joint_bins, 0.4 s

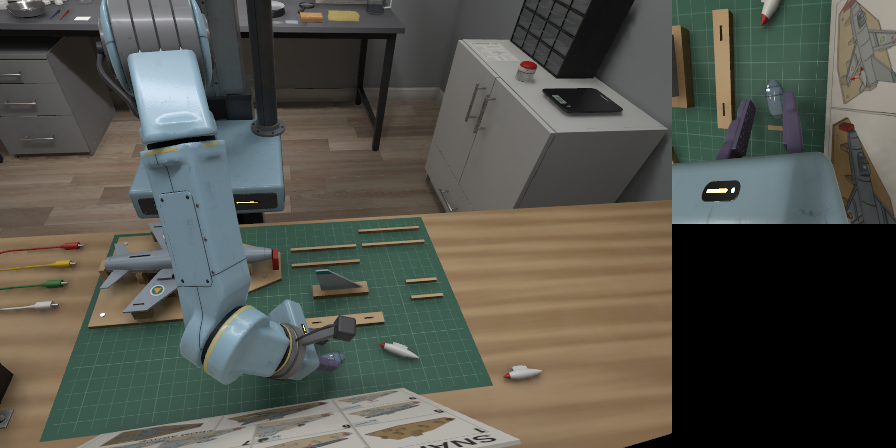R joints -14 55 -1 91 44 60 30, 587 262 30, -13 66 -74, 98 20 0, 34. Torso joints 525. Base. Camera 852 205 583, -70 14 -70, 14 99 6

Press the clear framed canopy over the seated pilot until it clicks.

128 130 129 130 132 124 126 120 128 128 128 128
